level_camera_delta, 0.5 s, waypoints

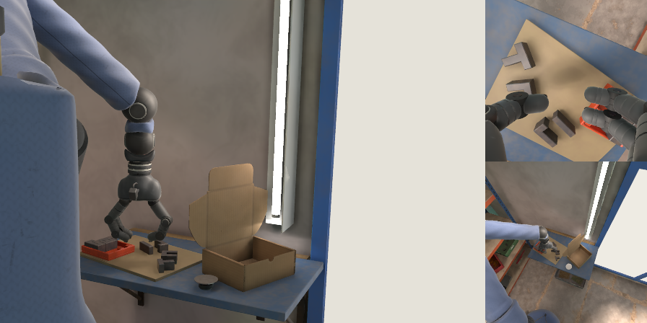R -257 448 1359, -1 100 0, -100 -1 9, 44, tips 0 -34 158, 15 32 160, -15 32 160. Base. Camera 516, 1 17 99, 100 -3 0

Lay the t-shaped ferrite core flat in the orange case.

R576506444500460499501t500500500i500500500m500500500 B500500500
